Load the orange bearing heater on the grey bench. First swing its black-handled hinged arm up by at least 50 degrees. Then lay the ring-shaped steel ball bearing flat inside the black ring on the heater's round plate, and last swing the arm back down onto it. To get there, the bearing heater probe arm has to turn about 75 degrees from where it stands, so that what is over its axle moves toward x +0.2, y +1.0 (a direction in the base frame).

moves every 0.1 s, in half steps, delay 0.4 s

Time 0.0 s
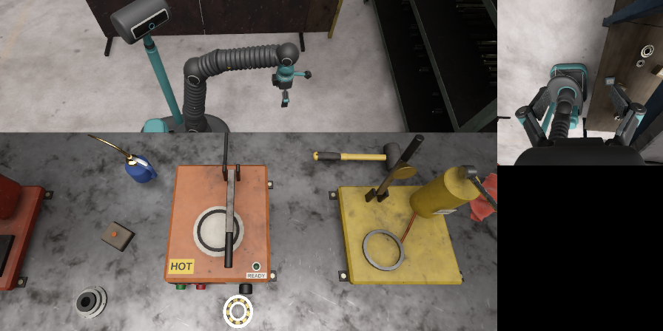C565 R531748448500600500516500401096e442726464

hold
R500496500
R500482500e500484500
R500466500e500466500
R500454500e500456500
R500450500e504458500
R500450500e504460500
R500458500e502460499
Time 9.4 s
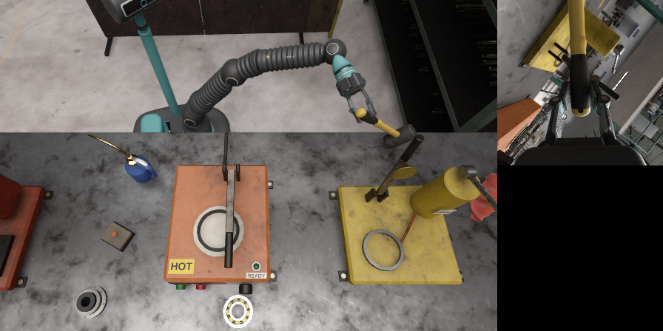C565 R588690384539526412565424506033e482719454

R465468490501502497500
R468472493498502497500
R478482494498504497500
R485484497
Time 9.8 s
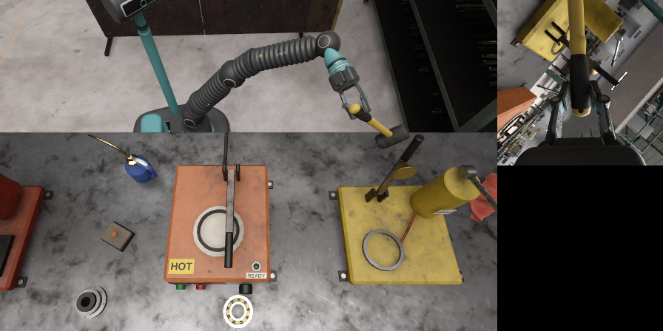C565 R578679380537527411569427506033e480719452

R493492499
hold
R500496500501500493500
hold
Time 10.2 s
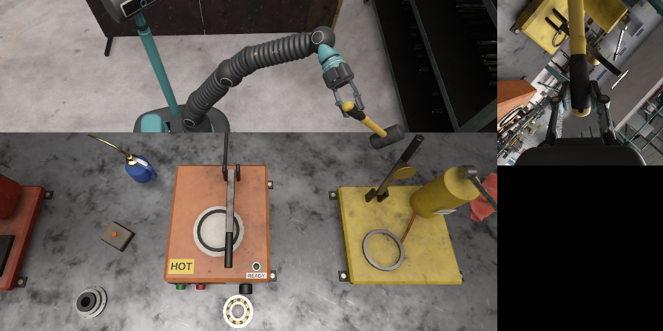C565 R572674378535527410570428505033e478717452

hold
hold
R501496502499500494500
R496496497
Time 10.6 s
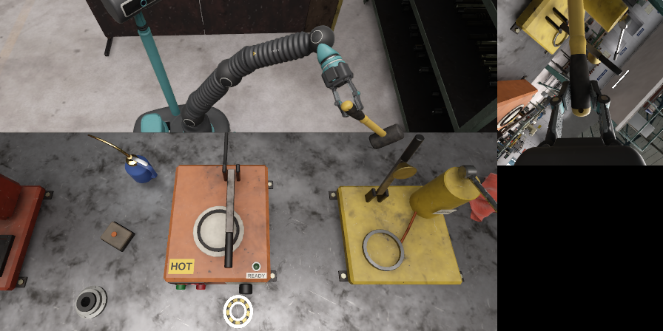C565 R571674378535527410569427505033e477717452

R485494494501502497500
R467490486503504501500
R449488478499506503500
R429484469500508504500
R420484467501510506500
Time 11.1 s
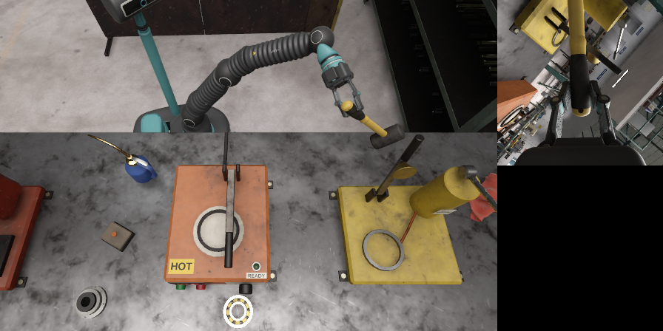C565 R571674378535526410568427505033e476716452

R417482467501510506500
R414480466498510505500
R418480464500508504500
R421476462499506503500
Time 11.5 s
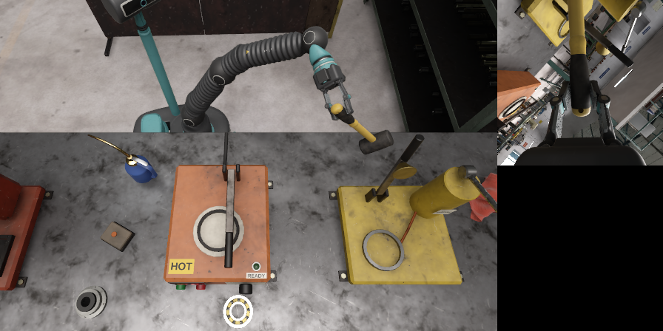C565 R559672372529530409574432501033e468712451

R424474455500508500500
R427474447499512498500
R438486443501514497500
R451496442503516496500
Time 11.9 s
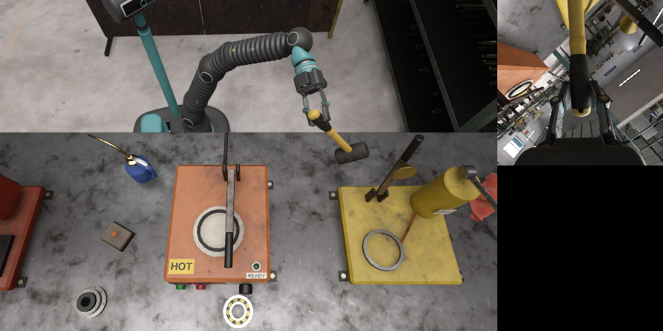C565 R543669366521532407578438496033e460709451

R466504439502514492500
R476508424500510488500
R477508414498506488500
R478510412496502489500
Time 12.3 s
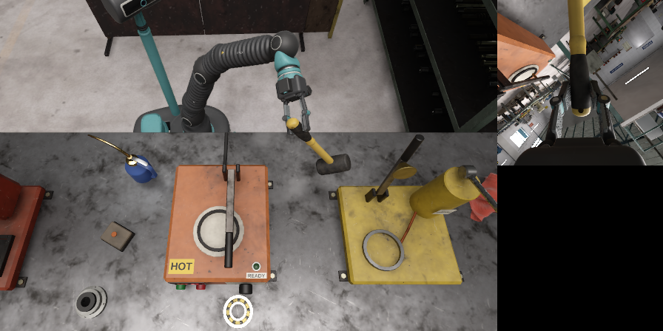C565 R526665353512533406579440489033e458709445

R477508414493502488500
R475508415493500488500
R471508415493500488500
R466506416490498487500
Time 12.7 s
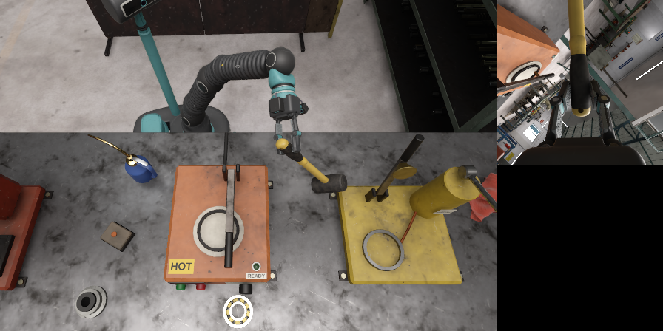C565 R521667339508534406575437483033e461712438

R464504419489498485500
R459504422491500484500
R455504424492500486500
R451502425489500485500
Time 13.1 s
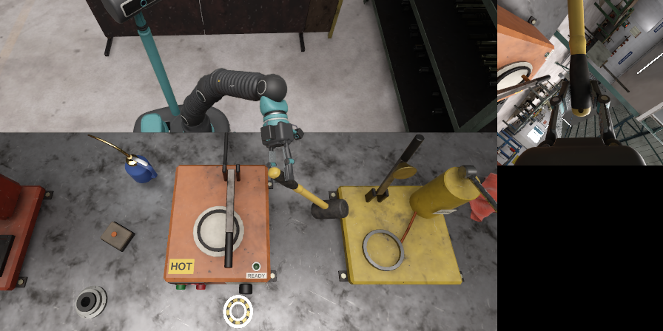C565 R516669320509530405571431486033e460715429

R447502427488500484500
R445502430489502485500
R439504433489502485500
R436504435491502484500
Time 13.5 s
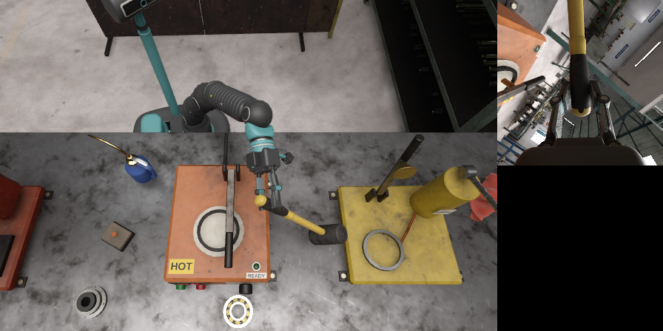C565 R507671303512523403565424490033e456717422

R433506439491502484500
R431506443491504484500
R428510446491506484500
R428516449493506483500
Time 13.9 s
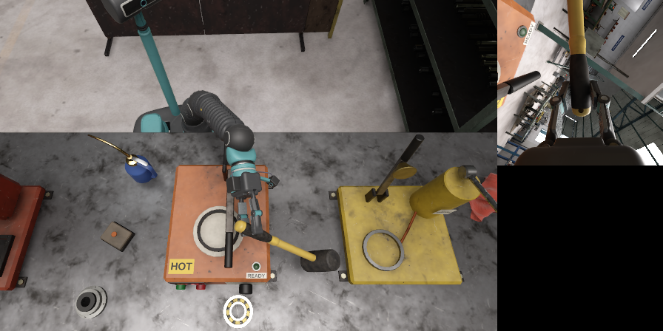C565 R496672288513515402558418495033e451719415

R432520456496506484500
R440528463499508487500
R454538471505508488500
R469548478508508491500
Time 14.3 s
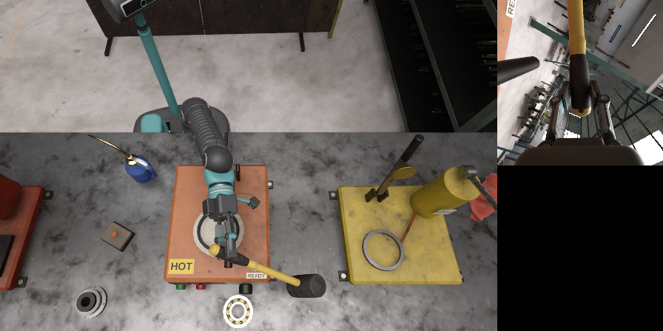C565 R481675275512508401550413498033e446721409

R478554485510504497500
R479554482505502502500
R479542484502500503500
R488524486499498503500
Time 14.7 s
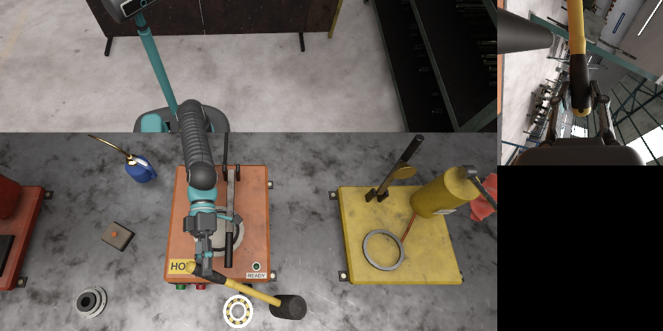C565 R468682266507508401544410495033e441722406

R493508492497496502500
hold
hold
R498496501496500493500
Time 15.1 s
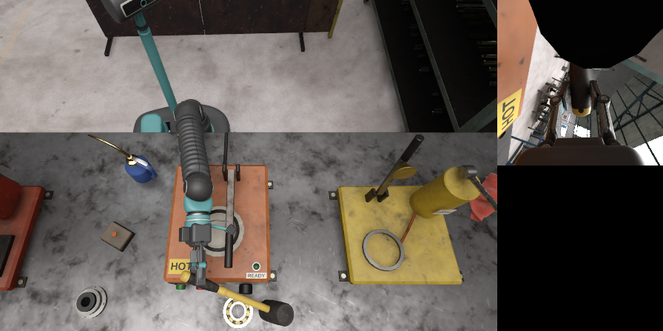C565 R463693262504514401547412489033e440722406

R498496501
hold
hold
hold
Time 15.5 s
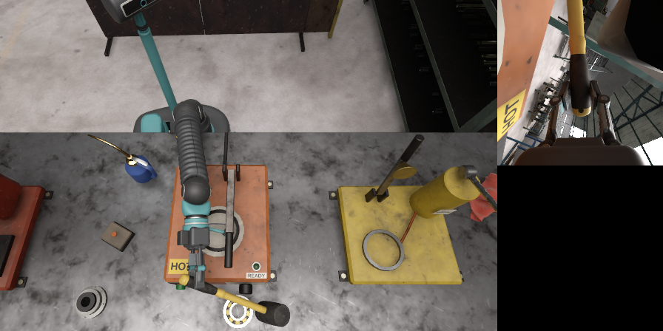C565 R463695261505514401550414490033e439722406

hold
R500494500
R500492500
hold
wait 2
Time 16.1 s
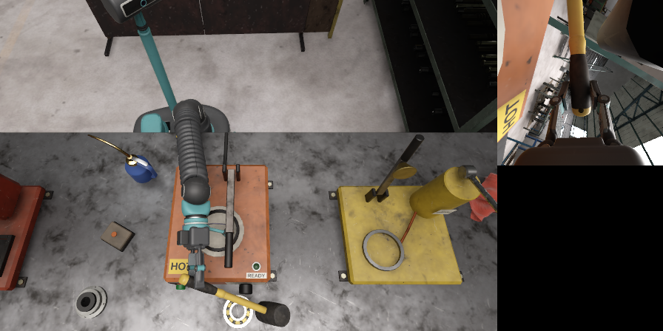C565 R462695261505514401549414491033e439721407

R498502497496496497500
R496506493496492500500
R491504492494492501500
R492496493494494501500
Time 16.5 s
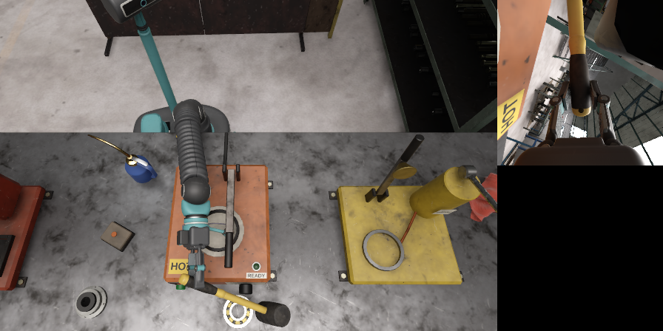C565 R462694261505514401549414491033e439722406

R493492495493494504500
R491490496491494505500
R482490496492496502500
R474492499495496498500
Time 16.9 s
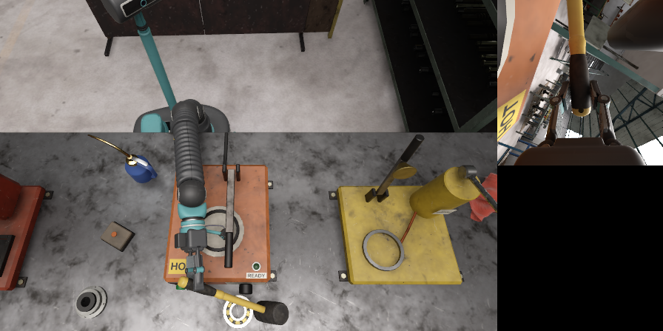C565 R461696260510512401554416495033e437722406

R469494497
R466496496
R468498495
R467500498499500498500
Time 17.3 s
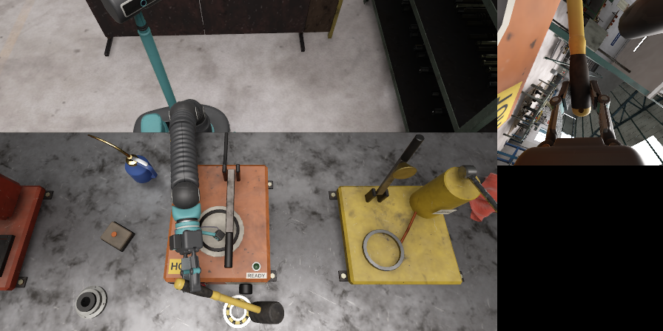C565 R459695259514510401557418500033e436721406

R469502497
R474502499500502500500
R483502498
hold
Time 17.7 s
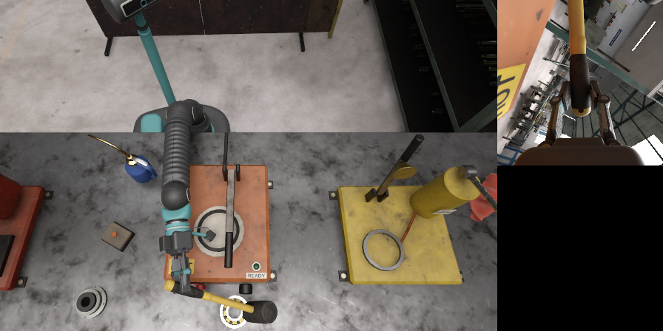C565 R453694258515509402556417501033e433721406

hold
hold
R490502499
R480504497500502500500
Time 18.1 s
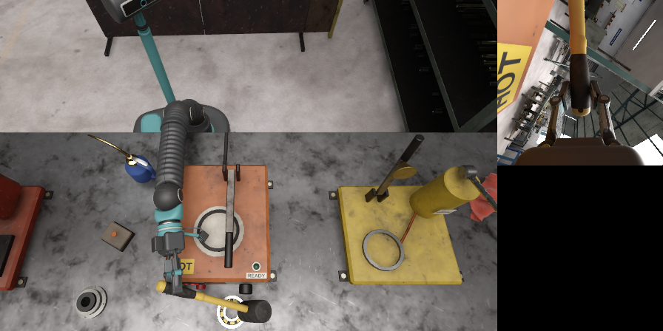C565 R449694258515509402555416501033e431721406

R468506495
R461508497
R456508495498500501500
R456508495500500500500
R457510497500500500500
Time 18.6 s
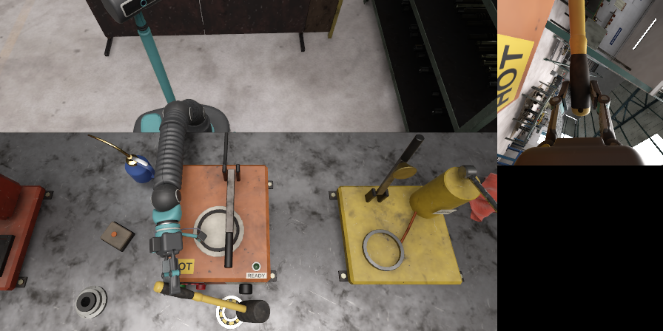C565 R447695258515509402554416501033e430721406

R456508500501502502500
R462504501
R467500503
R465496504499502507500
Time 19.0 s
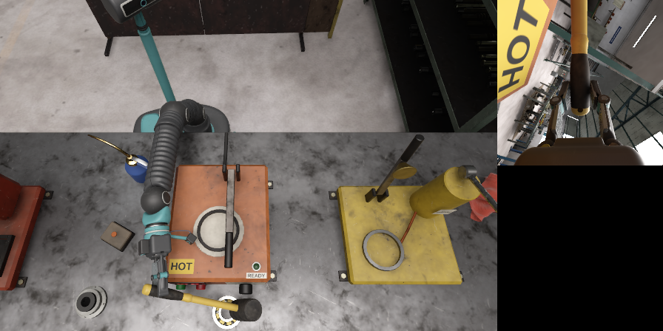C565 R439697256516508402551414501033e427721406

R462492505500502509500
R461492504501504511500
R465492504499504510500
R470494503499504507500
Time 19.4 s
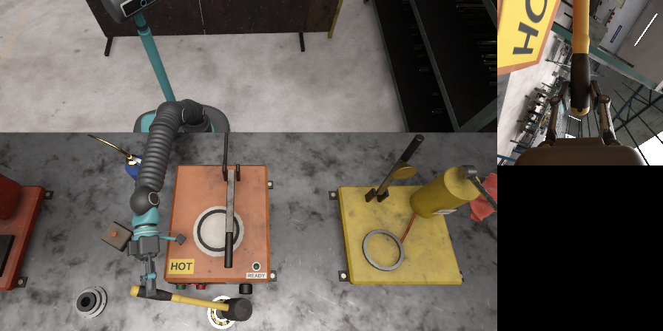C565 R431697256516508402551414501033e423721406

R478494506501502506500
R489496504501500506500
hold
hold
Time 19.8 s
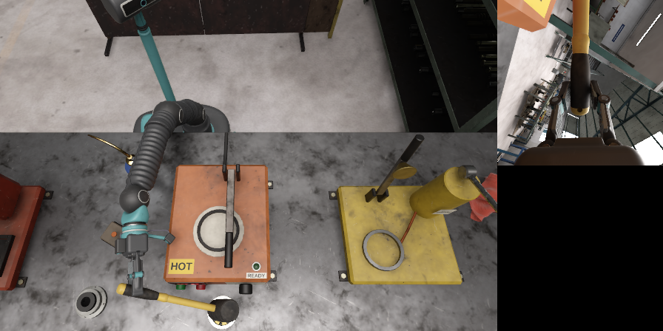C565 R423695257513508401554416500033e421721406

R505492502499500503500
R510482501498500501500
R520470503496502497500
R526462506496504493500
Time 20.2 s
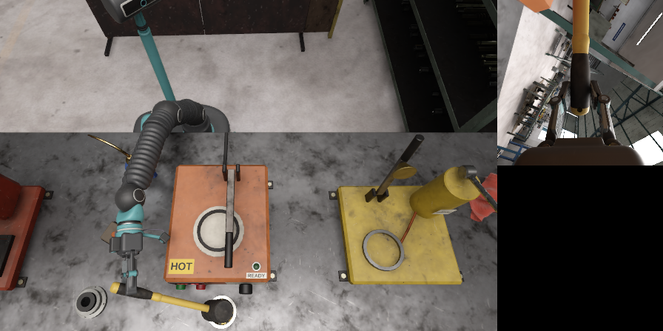C565 R421695257512508401555417500033e420721406

R533462509496506493500
R534466511496506493500
R543474508495504496500
R552480507497504499500
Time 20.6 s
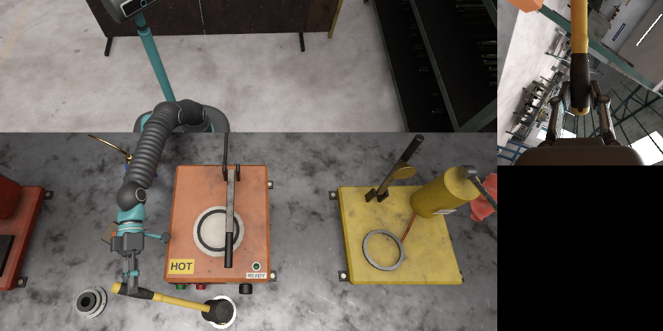C565 R423692257512508401556417500033e421721405

R560486505497504499500
R561486507497502499500
R559488508497500502500
R559488506496500505500
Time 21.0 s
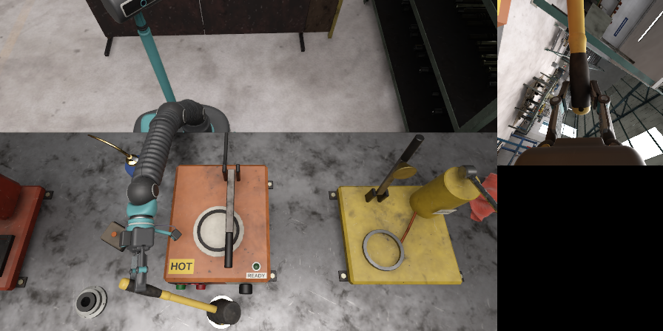C565 R430686259507507400557418498033e425721405

R559492506496500505500
R558500504496500505500
R549502505494498506500
R539504501495496507500
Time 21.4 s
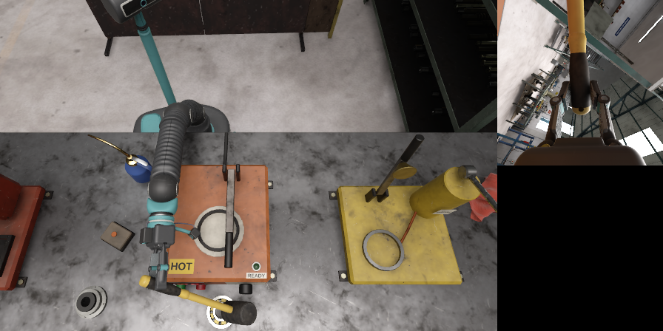C565 R443684260504507400561421497033e431722405

R528506500496496505500
R520506498497498502500
R509502500
hold
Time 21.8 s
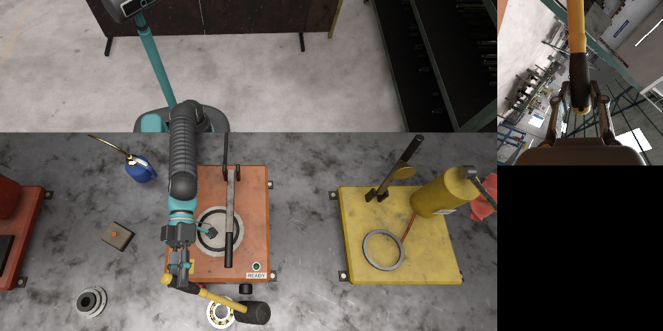C565 R456684261503504400568426499033e437722405

R500496500498500497500
hold
R500496500
R498496501
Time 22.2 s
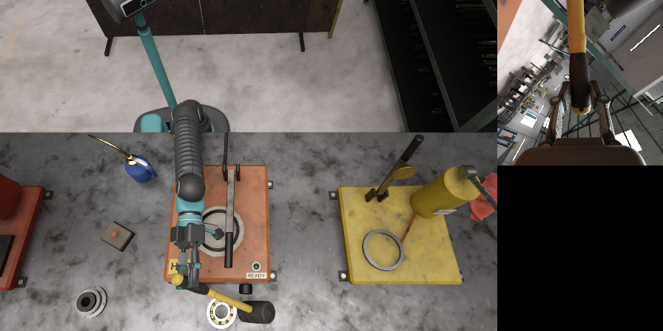C565 R459686261504504400571429500033e438722406

R495498498497500499500
R488502495495498503500
R481508490496496505500
R475510489497496502500
